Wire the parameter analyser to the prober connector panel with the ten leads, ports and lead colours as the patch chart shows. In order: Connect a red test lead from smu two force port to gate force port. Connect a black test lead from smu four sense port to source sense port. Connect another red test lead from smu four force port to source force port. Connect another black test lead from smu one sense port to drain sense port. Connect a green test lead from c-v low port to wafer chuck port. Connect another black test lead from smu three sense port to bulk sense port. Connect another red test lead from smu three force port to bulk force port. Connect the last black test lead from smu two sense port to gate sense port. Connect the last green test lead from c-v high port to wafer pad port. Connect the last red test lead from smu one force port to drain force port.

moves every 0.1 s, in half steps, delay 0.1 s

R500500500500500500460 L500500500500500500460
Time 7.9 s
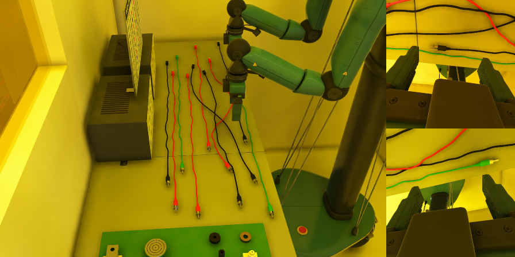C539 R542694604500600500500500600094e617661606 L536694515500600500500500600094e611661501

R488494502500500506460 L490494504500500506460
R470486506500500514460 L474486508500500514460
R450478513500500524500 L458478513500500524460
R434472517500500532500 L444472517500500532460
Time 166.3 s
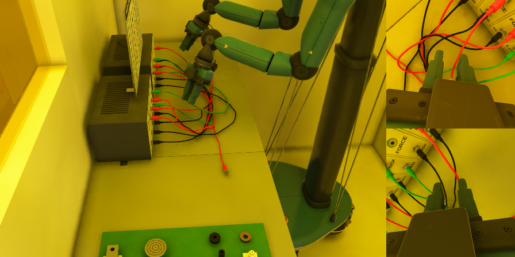C539 R489696638448585500552532579025e597654622 L496694527465587465429500571024e591653520

R541512516510532491500 L541514442498466500500
R541510514510532491500 L541512444498466500500
R543510514511534489500 L543512444500464500500
R543510516511534489500 L541514442500464500500
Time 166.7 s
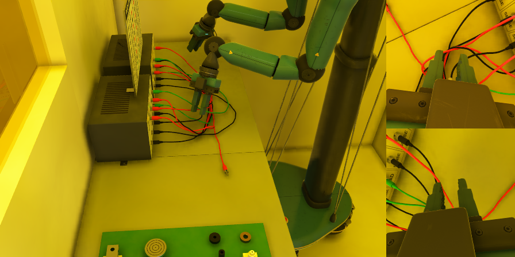C539 R498699642456588519573522565025e603654621 L505697514475587457413500549024e596653517

R543510516510532491500 L541514444500466500500
R543510514510532491500 L541514446498466500500
R543510514510534491500 L541512444498464500500
R543510514510534491500 L541514444500464500500
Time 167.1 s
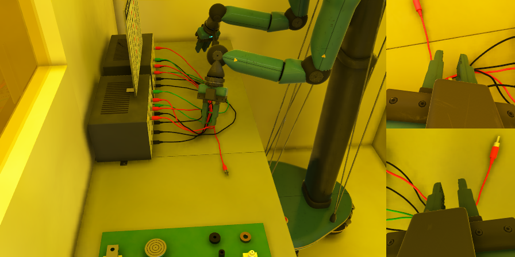C539 R508701645470589536588511545025e605654622 L514700501488587451403500524024e600654515

R543510516508534490500 L539516444500466500500
R541512518508534490500 L537520440500466498500
R535514522506532492500 L531522439500468498500
R525514523502526496500 L519522445498472500500
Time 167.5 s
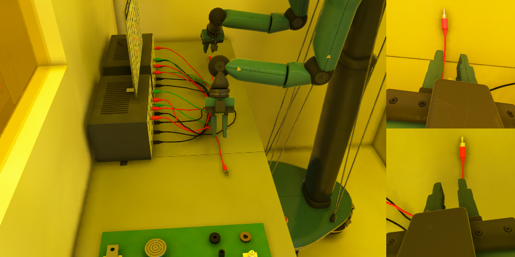C539 R517703649488587548598502521025e604654622 L523704488502587450400500497024e601654514

R515510519500520498500 L510518458498480500500
R505506510 L505510480
hold
L500498500
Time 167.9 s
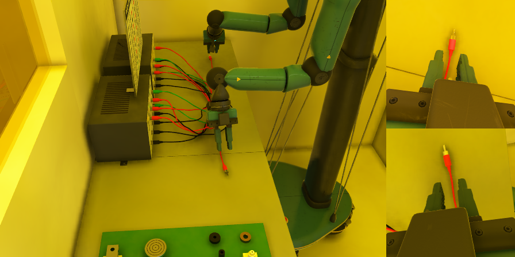C539 R521706653497587550600500506025e603654622 L526708479510587451402501482024e600654514

hold
R500504506 L500504496
R497518520500498500500 L501518488
R494534536500496500500 L501532478
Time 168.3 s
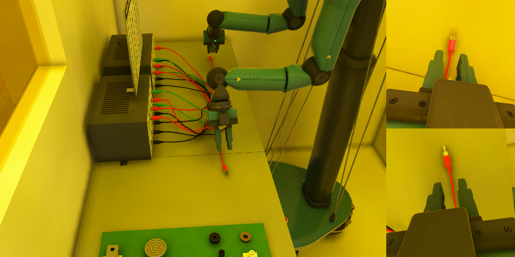C539 R521706653497587550600500506025e603654622 L526708479510586451402500482024e600654514

R493544550500496500500 L501544472
R495550552500496500500 L503548472
R496548540502496500500 L503540478500502502500
R497538526 L503528486
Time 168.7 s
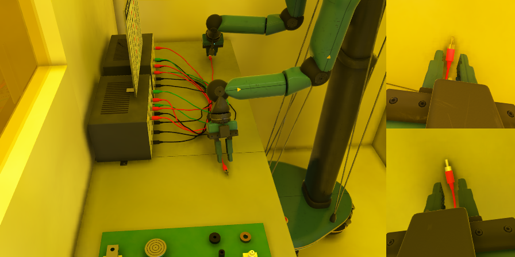C539 R520716663496587550600500509025e601654622 L526717473510586451402501482024e599654513

R499526514500498502500 L502520492
R500518506 L500514496
L500506498
hold
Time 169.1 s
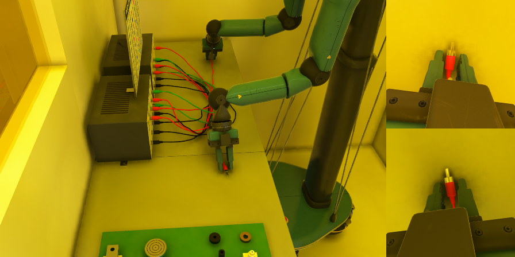C539 R519722667494587550599500511025e599654622 L526723471509587451402500483024e598654513

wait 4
L502500500
hold
hold
R502500502500500500482 L500500498500500500482
hold
R500500500
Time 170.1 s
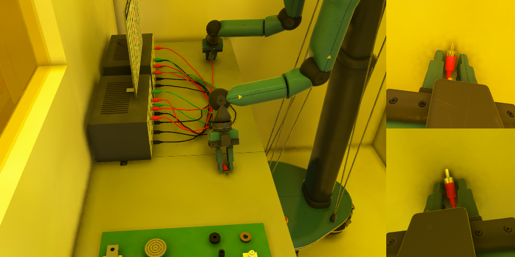C539 R519723667494587550599500511025e599654622 L527723471509587451402500483024e598654513

L500500500
R498500500
hold
hold
hold
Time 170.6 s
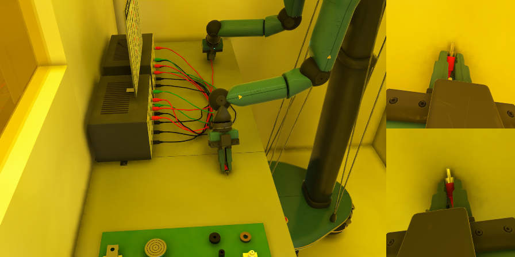C539 R519723667494586550599500511013e599654622 L527723471509587451402500483012e598654513

R500480494500492500500 L500482506500508500500
R499460488500482500500 L497462512500520500500
R491450484500474500500 L491450516500528500500
R481446481500470500500 L483448515500532500500
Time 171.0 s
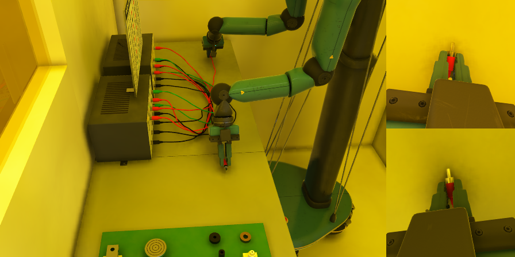C539 R519717665490586549598500520013e602654621 L526717473503587450400500493012e601654513

R467450482500468500500 L469454512500536500500
R453458482500466500500 L457462510500536500500
R447462481500466500500 L452466508500536498500
R445464481500468500500 L450468507500536500500
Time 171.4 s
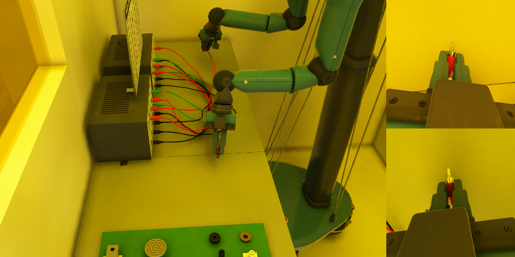C539 R511706661478586545590500544013e603654621 L519707475490587451402500520012e604654514

R447464483500468500500 L449468509500536500500
R449462481500466500500 L453468510500536500500
R451464480500466500500 L455470512500536502500
R453468478500468500500 L455472514500536502500
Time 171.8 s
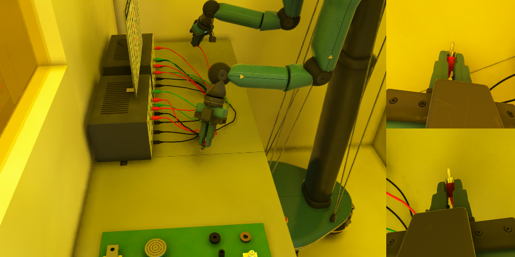C539 R499698657467586538576500566013e598654622 L508700477477587456412500547012e601654513

R455474476500468500500 L457478516500536500500
R455478472500468500500 L459482516500536500500
R460484468500468500500 L459484518500536500500
R462488466500466500500 L461486522500536500500
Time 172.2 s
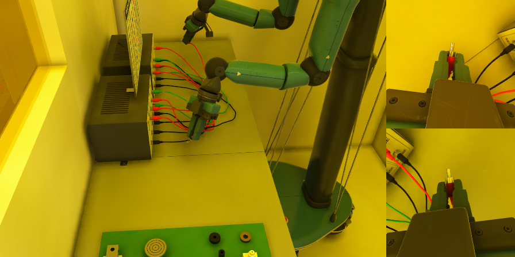C539 R489693651459586529557499582013e592654623 L498696481465587464428500569012e598654513

R466492464500466500500 L465490524500536500500
R468494462498468502500 L467494524502536500500
R470498460498468502500 L469498526502536500500
R472502459500466500500 L471502529500536500500
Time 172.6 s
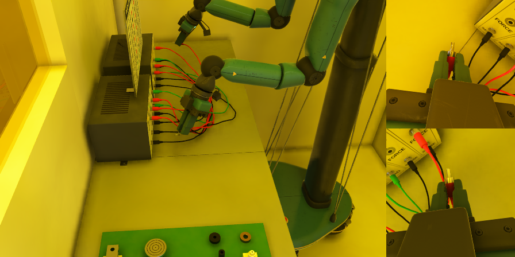C539 R481691643453586517534500594013e588653623 L490694486457587475450500587012e594653512

R470504458500466500500 L469502528500536500500
R468504458500468500500 L467502528500536500500
R462508460500468500500 L463504528500536500500
R456512464500468500500 L457506524502534502500
